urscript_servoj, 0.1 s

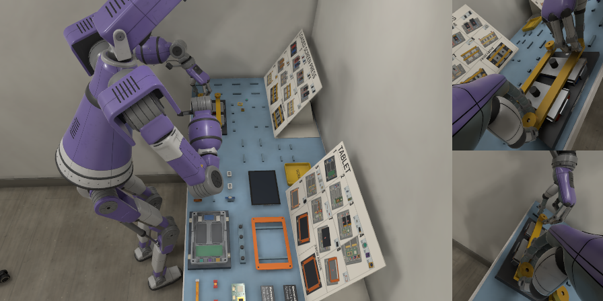R joints 41 28 -54 127 33 -75 5, 326 30 54, 0 1 -100, 47 88 1, 19, tips 14 34 123, 24 68 125, 7 68 125, -10 41 58. L joints 34 54 -25 111 72 -62 -30, 419 207 55, 0 0 -100, -52 85 0, 18, tips 15 -32 124, 24 -66 126, 5 -64 125, -10 -41 60. Torso joints 476. Base. Camera -151 -986 1112, 34 58 -74, 86 -51 0
servoj([0.7138, 0.4858, -0.9405, 2.2119, 0.5700, -1.3072, 0.0878]) # right
rq_move(205) # right
set_thumb([0.014, 0.034, 0.123]) # right
set_index([0.024, 0.068, 0.125]) # right
set_middle([0.007, 0.068, 0.125]) # right
set_ring([-0.010, 0.041, 0.058]) # right
servoj([0.5873, 0.9382, -0.4420, 1.9426, 1.2532, -1.0885, -0.5288]) # left
rq_move(207) # left
set_thumb([0.015, -0.032, 0.124]) # left
set_index([0.024, -0.066, 0.126]) # left
set_middle([0.005, -0.064, 0.125]) # left
set_ring([-0.010, -0.041, 0.060]) # left
set_torso([0.476])
set_base([0.000, 0.000, 0.0000])

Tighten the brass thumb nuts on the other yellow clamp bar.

servoj([0.6650, 0.4653, -0.9321, 2.2459, 0.4493, -1.3475, 0.1996]) # right
rq_move(245) # right
set_thumb([0.019, 0.063, 0.110]) # right
set_index([0.021, 0.048, 0.118]) # right
set_middle([0.006, 0.049, 0.117]) # right
set_ring([-0.010, 0.042, 0.057]) # right
servoj([0.6316, 0.9329, -0.4622, 1.8888, 1.3471, -1.1345, -0.6899]) # left
rq_move(247) # left
set_thumb([0.018, -0.060, 0.111]) # left
set_index([0.021, -0.044, 0.118]) # left
set_middle([0.006, -0.048, 0.118]) # left
set_ring([-0.010, -0.042, 0.058]) # left
set_base([0.000, 0.000, -0.0001])
